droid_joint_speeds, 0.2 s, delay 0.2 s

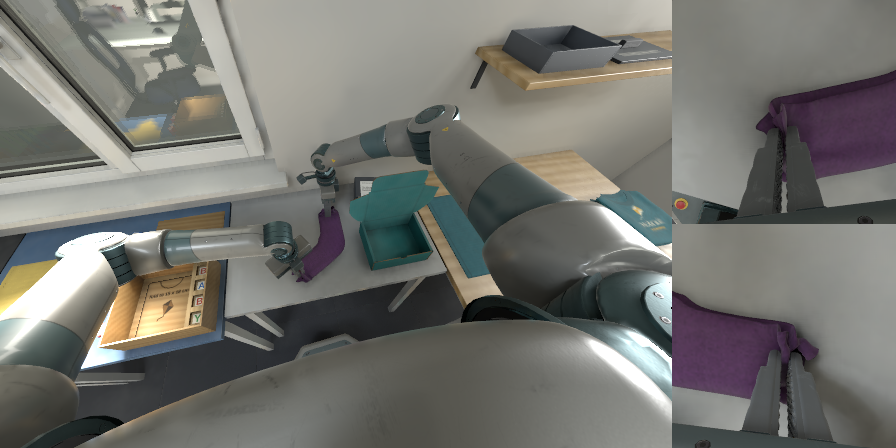R joints 79 17 -117 67 -83 60 -34, 658 -129 16, -9 2 -100, 99 -11 -9, 7. L joints 60 23 -100 112 53 -78 122, 437 26 15, 5 -8 -100, 46 -88 9, 5. Torso joints 794. Base. Head -15 56. Camera 122 -18 747, 54 -15 -83, -26 -97 0

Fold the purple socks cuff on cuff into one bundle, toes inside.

[0.01, 0.00, 0.00, 0.01, 0.00, 0.00, 0.01, 0.95, 0.14, -0.23, 0.18, -0.10, 0.17, -0.17, 0.37, 0.96, -0.003, 0.000, 0.000, 0.00, 0.00, 0.00]
